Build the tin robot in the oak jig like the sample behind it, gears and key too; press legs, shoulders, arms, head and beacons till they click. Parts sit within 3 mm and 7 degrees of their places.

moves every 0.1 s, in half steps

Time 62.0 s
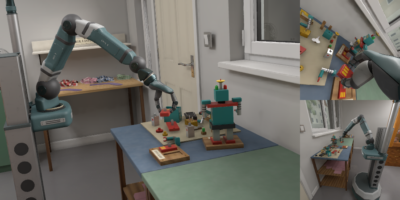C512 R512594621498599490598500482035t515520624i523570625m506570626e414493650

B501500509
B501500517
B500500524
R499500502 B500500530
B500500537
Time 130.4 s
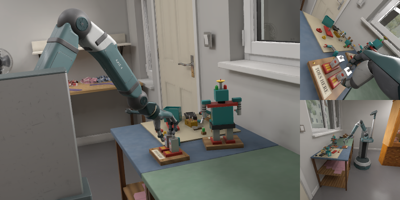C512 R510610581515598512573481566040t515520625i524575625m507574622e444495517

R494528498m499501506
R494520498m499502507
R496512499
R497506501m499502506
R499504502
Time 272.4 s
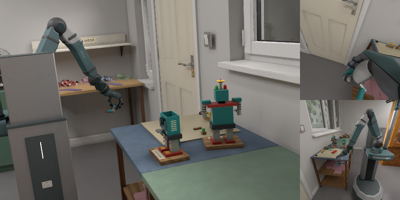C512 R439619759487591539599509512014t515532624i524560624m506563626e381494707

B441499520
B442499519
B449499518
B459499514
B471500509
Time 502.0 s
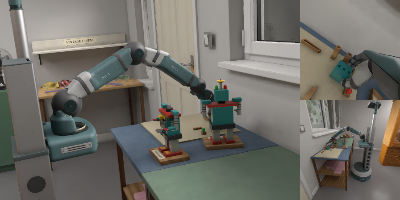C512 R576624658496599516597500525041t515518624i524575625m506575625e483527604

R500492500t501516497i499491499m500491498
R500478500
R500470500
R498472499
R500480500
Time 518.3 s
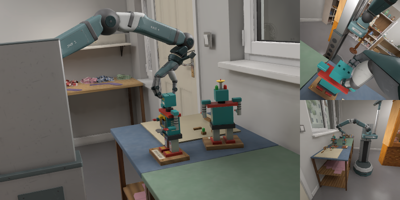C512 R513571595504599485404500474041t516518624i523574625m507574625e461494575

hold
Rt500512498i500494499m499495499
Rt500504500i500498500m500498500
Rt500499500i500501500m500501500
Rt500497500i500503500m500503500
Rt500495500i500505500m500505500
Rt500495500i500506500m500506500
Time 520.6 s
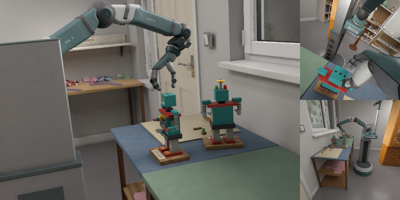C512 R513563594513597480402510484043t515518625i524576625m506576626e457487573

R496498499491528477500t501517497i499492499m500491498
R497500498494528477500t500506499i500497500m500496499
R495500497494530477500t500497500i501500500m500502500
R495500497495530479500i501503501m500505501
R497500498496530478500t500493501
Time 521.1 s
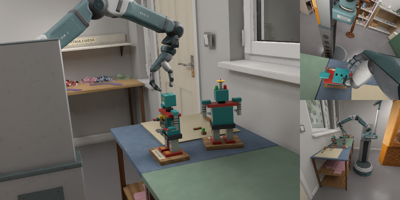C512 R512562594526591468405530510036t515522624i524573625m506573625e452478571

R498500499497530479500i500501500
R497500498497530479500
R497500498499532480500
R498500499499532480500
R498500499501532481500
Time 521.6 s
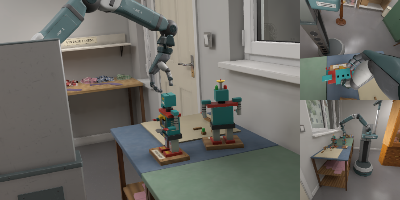C512 R511562593532585458420548536041t515519624i524574625m506574625e447472569

R499500497502532482500
R498500496502532482500
R498498496504532483500
R498500499504532483500
R498500499506534485500
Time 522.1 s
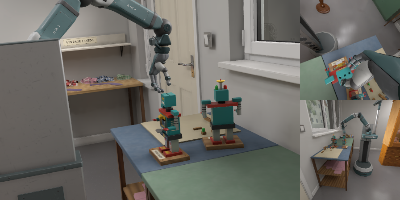C512 R511562593531581450444558559041t515519624i524574625m506574625e442467566

R499500497506534485500
R499498497507534486500
R499498497507534486500
R499500497507532486500
R499500497509532487500
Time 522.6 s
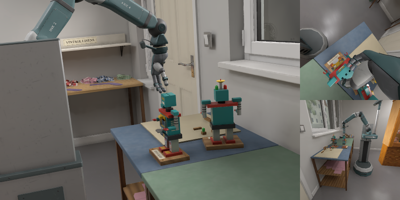C512 R511562592525580446474560576041t515519624i524574625m506574625e438463563

R499498497509534487500
R498498499511534488500
R497498498511532488500
R498498496512532489500
R499498497513532487500
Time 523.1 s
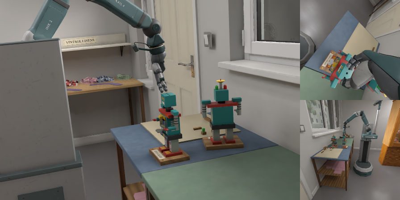C512 R510562591518583447507553585041t515519624i524574625m506574625e433459560

R499500497515532489500
R499498497514532490500
R499498497516532491500
R499498494517532490500
R499498494517532490500
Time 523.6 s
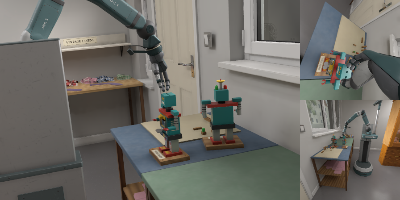C512 R510562590511589455538538584041t515519624i524574625m506574625e429456557

R498498496518532491500
R498500496518532491500
R499498494518530491500
R499498494520530492500
R497498493520530492500
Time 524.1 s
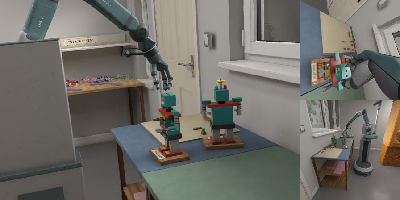C512 R509561590507595469564519574041t515519624i524574625m506574625e424453553

R497500493520530492500
R498498496523528491500
R498498496523528491500
R497500493523528491500
R498500492524528492500
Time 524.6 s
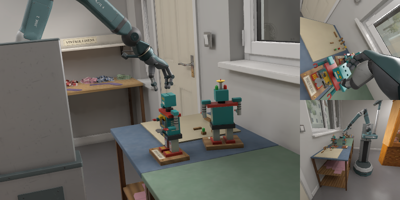C512 R508561589509599487583500555041t515519624i524574625m506574625e420452551

R497500493523526494500
R497500493523524494500
R498500496519520494500
R498500496512512496500
R499500497506506499500
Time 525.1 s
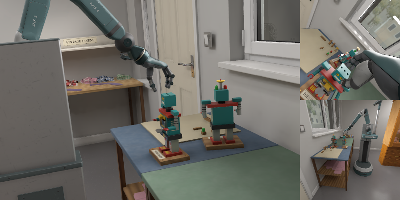C512 R508561588513599504592486537041t515519624i524574625m506574625e418451549

R500500500503502499500
R500500500
hold
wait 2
R500504500
R500520500
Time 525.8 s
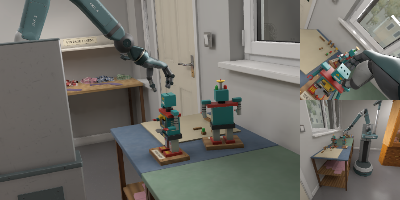C512 R508562588513599505592486535041t515519624i524574625m506574625e418451549

R498538499
R498538499
R498532499
R497524501
R496526499501500503500
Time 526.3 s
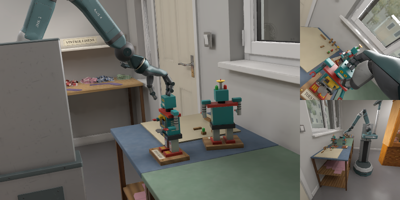C512 R508569588514599505592485535041t515519624i524575625m506574625e424453552

R497526498
R497532498
R497536498
R495534497
R495534497i499499501
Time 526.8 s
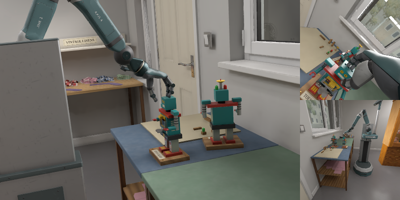C512 R508571588516598507592482535041t515519624i524575625m506575624e426454553

R497532498i499498501m500499502
R497522498496500509500
R499512497
R501502498m500498502
R501490498i500498500
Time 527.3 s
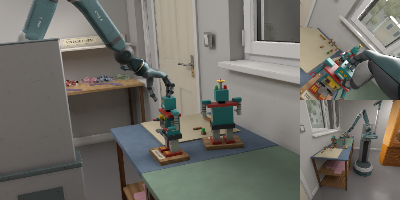C512 R508571588515599506592484535041t515519624i524574626m506574625e425454552

R501484498
R502480501i500501500
R502476501m500501499
R500474500
R500470500
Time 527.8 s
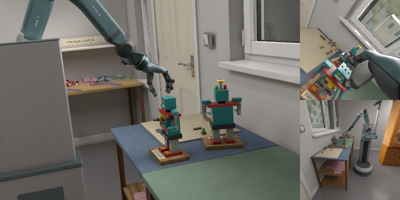C512 R508565588513599505593486535040t515519624i523574626m506574626e421452550

R500470500
R500482500
hold
hold
hold
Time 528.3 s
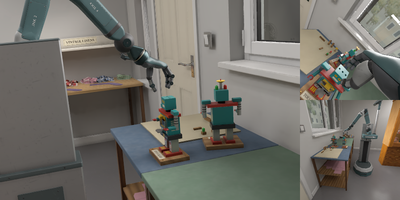C512 R508561588513599505593486535041t515519624i523574626m506574626e418451549

R479504527500492500500t500505500i500494500m500495500
R457508556499484502500
R442510574499478502500m500495500
R437510585499476502500t500504499i500497499m500497499
R433510588498474503500t501514497i500493498m500493498
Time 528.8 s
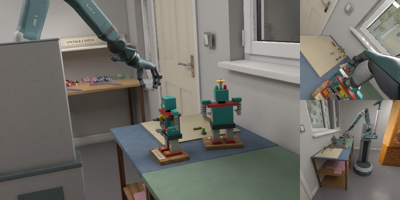C512 R495564604511599506585488551028t516525624i523568625m506568625e415450552

R428512589498474503500t500503499i500498499m500498499
R426512587501474503500t500509498i500496499m500495498
R424510586501474503500t499494502i500504501m500504501
R419510583499474504500t499494502
R416512581498474503500
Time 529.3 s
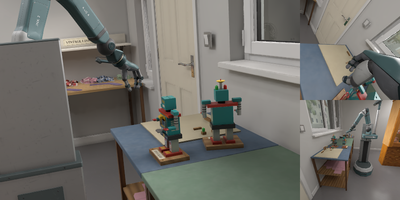C512 R475567626507600506571491570026t515527624i523567625m506568625e413451558

R413512578499474502500
R410510575499474502500
R407510569498474503500
R402512566498474503500
R400512562499474502500
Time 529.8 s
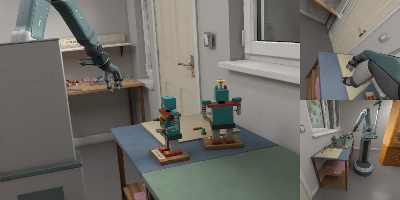C512 R452570644504600505551494586029t515525625i523568625m506569625e409452565

R398510557499474502500
R396510553499474502500
R395510552499474502500
R393510550499474502500
R392510548498474503500
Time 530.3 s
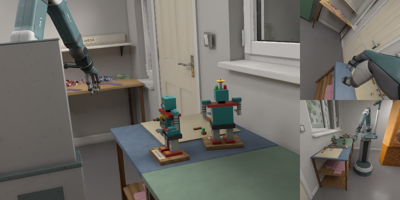C512 R425572657502600504528496596029t515525625i523568625m506569625e404453572

R392510545498474503500
R390510544499474502500
R391510542499476502500
R390510541499476502500
R391510539497476501500
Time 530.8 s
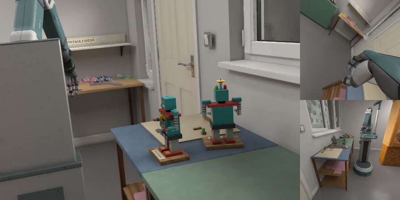C512 R397575668501600502505498600029t515525625i523568625m506569625e397456580

R389510538497476501500
R390510537499478502500
R397510534499480502500
R419508527499486502500
R442504518499490502500
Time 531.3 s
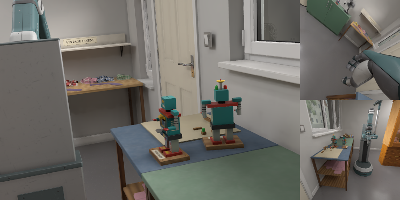C512 R373578677500600500488501599029t515525625i523568625m506569625e388461588

R467502509
R487500501500498500500
hold
hold
hold
B506500500
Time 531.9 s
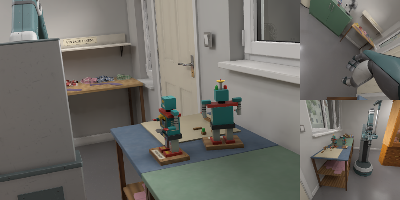C512 R370578677500600499486501599029t515525625i523568625m506569625e386462589

B516500500
B527500500
B537500500
B546500501
B554500501
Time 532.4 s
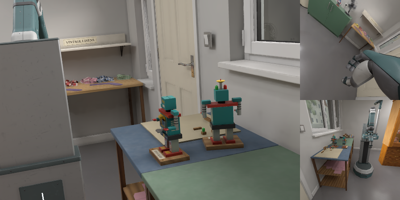C512 R366578692500600500486500599029t515525625i523568625m506569625e382462604

B560500501
B564500501
B566500501
B566500501
R500500500 B564500501
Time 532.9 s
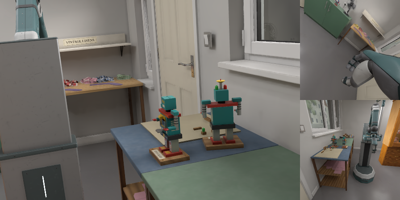C512 R355578726500600499486501599029t515525625i523568625m506569625e372462637

B560500501
B554500500
B546500500
B538500500
B528500500
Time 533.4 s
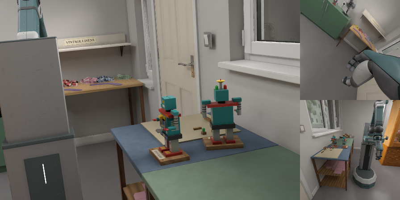C512 R347578753500600499486501599029t515525625i523568625m506569625e364462664

B517500500
hold
B500500496
B499500490
B500500482
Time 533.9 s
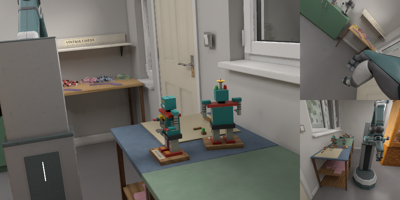C512 R348578757500600500487500599029t515525625i523568625m506569625e363462668

B500500474
B500500467
B500500462
R502500501 B500500456
B500500450
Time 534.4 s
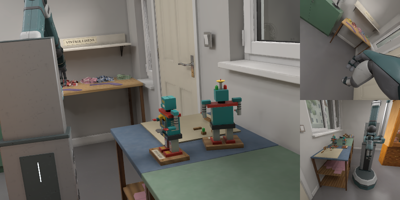C512 R367578759500600499500501600029t515525625i523568625m506569625e372462669

B500500444
B500500439
B500500435
R503500499 B500500431
B500500427
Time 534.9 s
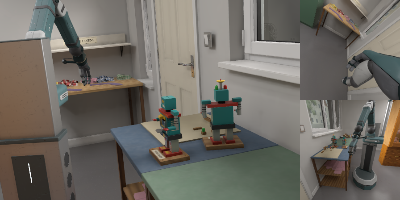C512 R404578756500600499523501597029t515525625i523568625m506569625e387462668

B500500423
B500500420
B500500419
B500500418
B500500416
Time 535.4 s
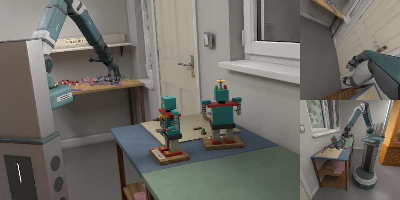C512 R448578740500600499551501586029t515525625i523568625m506569625e405462661

B500500416
B500500416
B500500417
B500500418
B500500421
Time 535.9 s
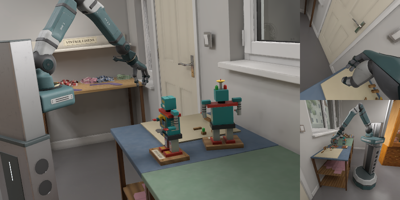C512 R487578710500600499576501566029t515525625i523568625m506569625e421462648

B500500423
B500500427
B500500430
B500500435
B500500439
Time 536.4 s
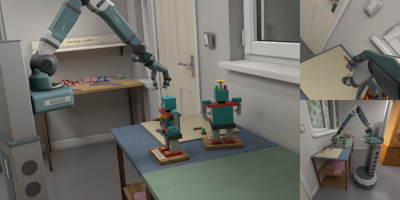C512 R511578676500600500590501543029t515525625i523568625m506569625e431462634

R500500500 B500500445
B500500450
B500500456
R500500500 B500500462
B500500469
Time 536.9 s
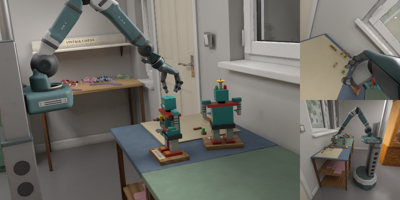C512 R522578650499600500597501525029t515525625i523568625m506569625e435462623

B500500476
R499498502 B500500483
B500500489
R499500502 B501500496
B509500499
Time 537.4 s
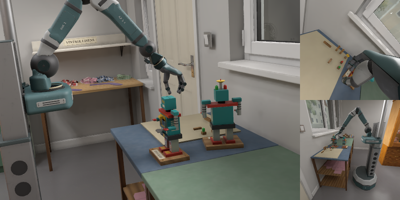C512 R524578641500600500598500520029t515525625i523568625m506569625e436462620

B518500501
B521500501
B513500501
hold
hold
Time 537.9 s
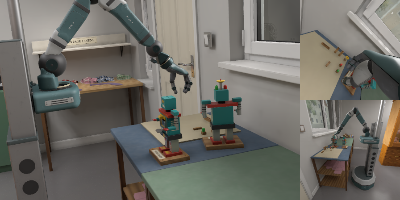C512 R531578644499600500598501520029t515525625i523568625m506569625e443462622

hold
R504502501
hold
hold
hold
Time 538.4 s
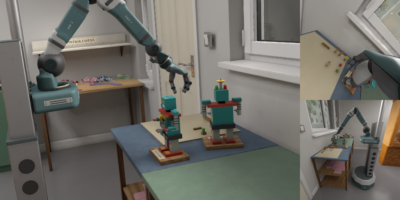C512 R530578644499600500598501520029t515525625i523568625m506569625e443462622

hold
R500502500
R500510500e500512500
R500524500e500526500
R500538500e500538500
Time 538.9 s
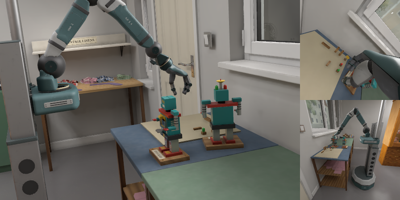C512 R531581644499600500598501520029t515525625i523568625m506569625e443465622

R500548500e504544501
R500550500e504546501
R500548500e503544500
R500544500e500542500
R500540500e500540500
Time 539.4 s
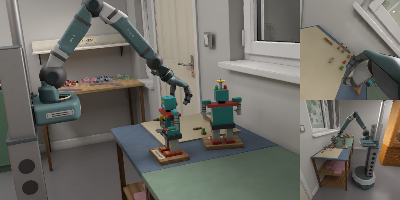C512 R531594644499600500598501520029t515525625i523568625m506569625e444477622

R500538500e500540500
R500538500e500540500
R500538500e498540499
R500540500e498540499
R500542500e500542500
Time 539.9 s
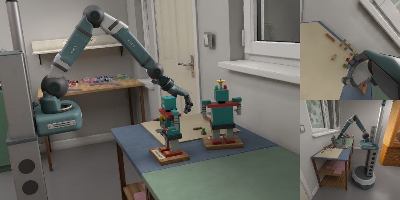C512 R531605644500600500598501520029t515525625i523568625m506569625e444488622

R500542500e500542500
R500538500e498540499
R500528500e491534498
Re494520498
R500502500
